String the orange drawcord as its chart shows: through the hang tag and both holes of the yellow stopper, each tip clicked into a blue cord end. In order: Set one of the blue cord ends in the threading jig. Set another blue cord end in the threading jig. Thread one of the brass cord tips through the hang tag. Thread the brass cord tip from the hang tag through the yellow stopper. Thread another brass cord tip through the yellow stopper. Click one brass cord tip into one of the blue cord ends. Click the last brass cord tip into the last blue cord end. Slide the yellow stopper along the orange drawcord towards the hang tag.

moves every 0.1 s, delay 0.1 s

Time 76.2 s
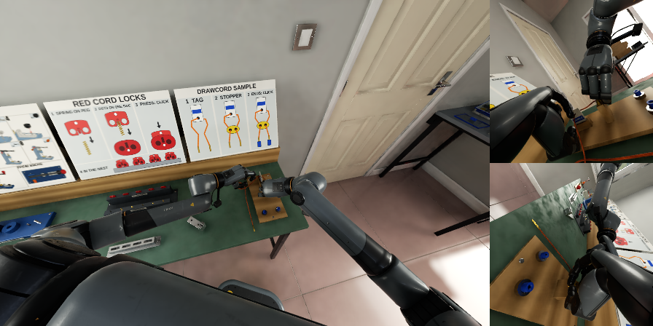C549 R524654341497588547400497499000t517539608i524552610m506544575r487540567e592611245 L503650354554581524432558455004t518469608i525439609m506457575r487460567e397601278 E515549

Rt501502498i500497497m500500499r500500499
Rt501504497i500495496m500500497r500500497
Rt501505497i500494496
Ri499493496m500500497r500500497
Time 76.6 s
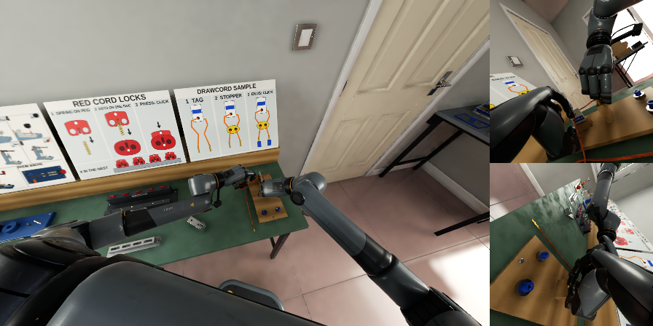C549 R524654341497588547400497499000t517539607i524552609m506544573r487540565e592611245 L503650354554581524432558455004t518469608i525439609m506457575r487460567e397601278 E515549

Rm500500497r500500497
Rm500500497r500500497
Rm500500497r500500497
hold
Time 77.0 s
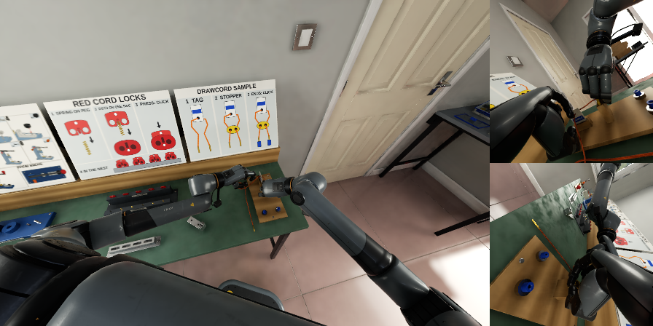C549 R524654341497588547400497500000t517539607i524551609m506544569r487540561e592611245 L503650354554581524432558455004t518469608i525439609m506457575r487460567e397601278 E515549

R500500499m500500497r500500497
R501500497
R502500494m500500497r500501498
R502500491
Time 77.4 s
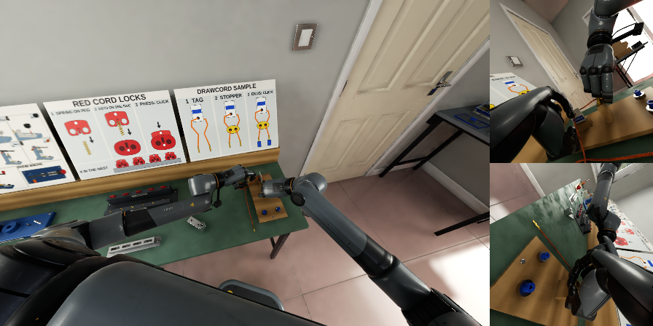C549 R524654340497588547400497500000t517539607i524551609m506544566r487540558e593611243 L503650354554581524432558455004t518469608i525439609m506457575r487460567e397601278 E515549

R503500487
R505501483m500501498r500501499
R507500476
R509500470
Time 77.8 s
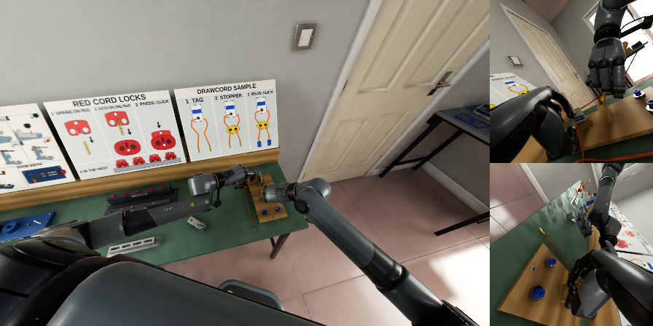C549 R526654333497588547400497500000t517539607i524551609m506545563r487542557e596611236 L503651354554581524432558455004t518469608i525439609m506457575r487460567e397601278 E515549

R511499468
R510499470
R507499477
R505500486
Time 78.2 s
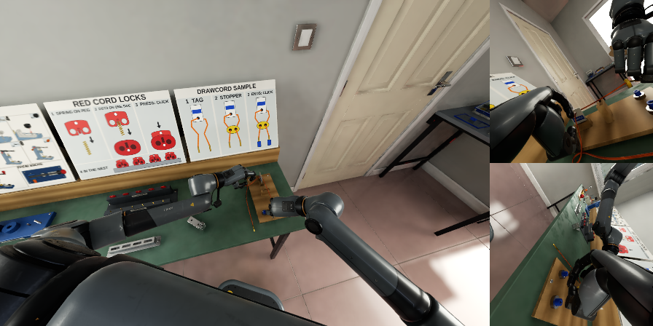C549 R530654320497588548400496500000t517539607i524551609m506545563r487542557e601609225 L503650354554581524432558455004t518469608i525439609m506457575r487460567e397601278 E515549

R503500494
hold
hold
hold
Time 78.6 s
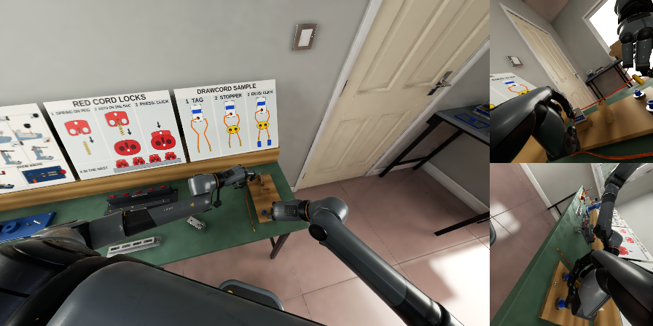C549 R531654319497588547400497500000t517539607i524551609m506545563r487542557e601608223 L503650354554581524432558455004t518469608i525439609m506457575r487460567e397601278 E515549

hold
hold
hold
hold
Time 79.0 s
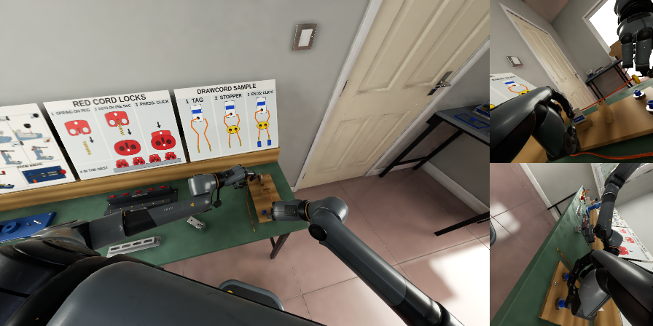C549 R531654319497588547400497499000t517539607i524551609m506545563r487542557e601608223 L503650354554581524432558455004t518469608i525439609m506457575r487460567e397601278 E515549

hold
hold
hold
hold
